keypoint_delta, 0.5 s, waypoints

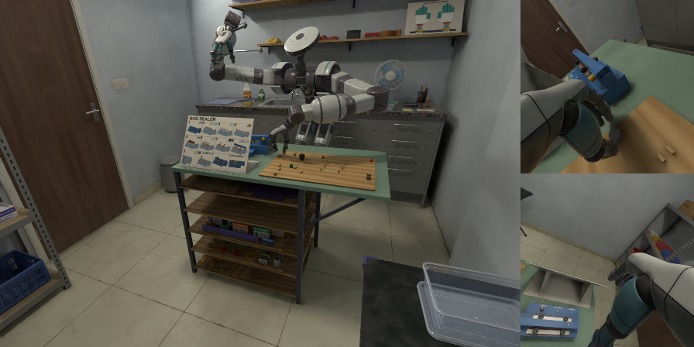R -212 25 1713, 1 100 0, -61 1 -79, 119, tips 21 -14 152, 30 130 154, 6 130 155. L 95 517 1484, 0 100 0, 84 0 -53, 37, tips 22 -29 154, 34 -86 155, 9 -87 154. Base. Camera 1395, -2 41 91, 100 4 0

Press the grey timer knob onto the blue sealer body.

R500500500t500500500 L503529503474499515523499484t499491500i500510500m500510501 B500500500
